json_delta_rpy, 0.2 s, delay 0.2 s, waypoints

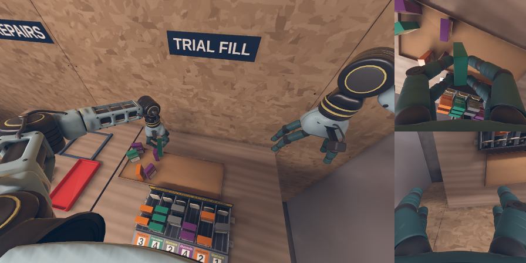R 441 -180 443, 0 0 -100, 0 100 0, 112, tips 19 -66 131, 19 66 131, -19 66 131, -19 -66 131. L 488 329 209, -1 1 -100, 43 -90 -2, 18, tips 19 17 130, 19 -17 130, -19 -16 130, -19 17 130. Base. Head 17 49. Camera 129 24 785, 63 20 -75, 30 -95 0

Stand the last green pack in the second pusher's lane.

{"right": {"position": {"x": 0.0, "y": 0.2, "z": 0.1}, "rotation": {"roll": 0.0, "pitch": -0.1, "yaw": 0.0}}, "left": {"position": {"x": -35.6, "y": -19.4, "z": 1.0}, "rotation": {"roll": 1.2, "pitch": 1.9, "yaw": 12.1}, "grip": 0.03, "thumb": {"thumb_x": 0.0, "thumb_y": -4.6, "thumb_z": -1.5}, "index": {"index_x": 0.0, "index_y": 8.0, "index_z": -2.9}, "middle": {"middle_x": 0.0, "middle_y": 9.5, "middle_z": -3.5}, "ring": {"ring_x": 0.0, "ring_y": -9.5, "ring_z": -3.4}}, "base": {"forward": 0.4, "left": -0.2, "turn_left": 0.0}, "head": {"pan": -0.4, "tilt": 0.0}}
